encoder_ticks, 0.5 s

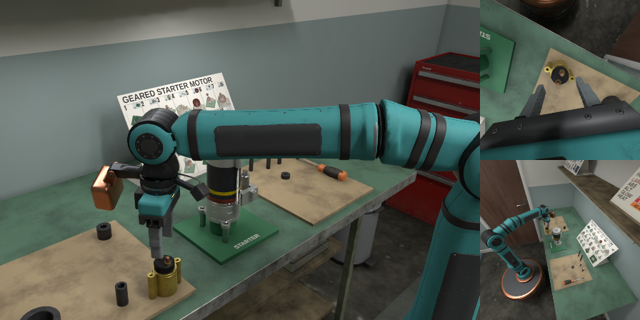R joints -29 -6 103 0 83 0, 532 256 132, 0 0 -100, -48 88 0, 60. Base. Camera 8 739 654, 52 -73 -44, -80 -59 4
1724,1981,3215,2049,2995,2047,60,0,0,2048

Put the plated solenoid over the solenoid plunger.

1723,1983,3268,2049,2940,2048,60,0,0,2048
